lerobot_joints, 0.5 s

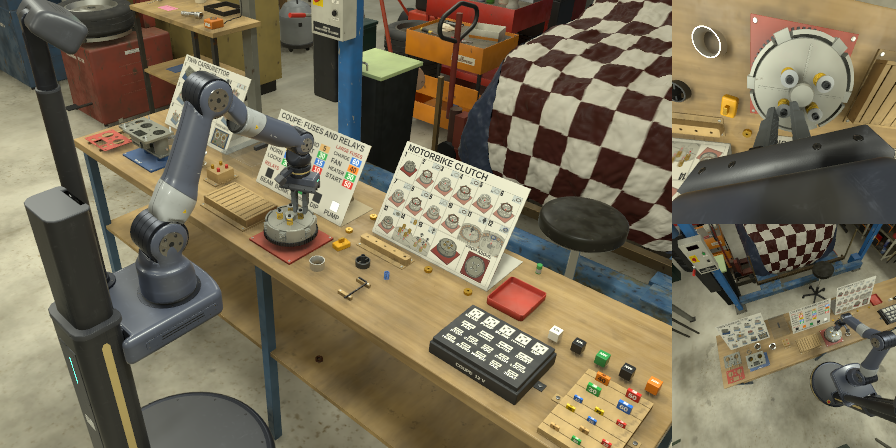R joints 4 34 88 1 58 150, 508 -29 114, 0 1 -100, -43 90 1, 19. Torso joints 528. Base. Camera -565 -1216 1099, 60 58 -55, 70 -72 0
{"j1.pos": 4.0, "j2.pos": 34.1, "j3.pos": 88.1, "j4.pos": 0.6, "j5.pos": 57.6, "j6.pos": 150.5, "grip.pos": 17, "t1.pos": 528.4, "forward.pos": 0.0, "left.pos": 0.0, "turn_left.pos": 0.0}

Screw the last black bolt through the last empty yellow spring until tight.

{"j1.pos": 3.9, "j2.pos": 34.1, "j3.pos": 88.4, "j4.pos": 0.0, "j5.pos": 57.3, "j6.pos": 145.4, "grip.pos": 31, "t1.pos": 528.3, "forward.pos": -0.1, "left.pos": -0.1, "turn_left.pos": 0.0}
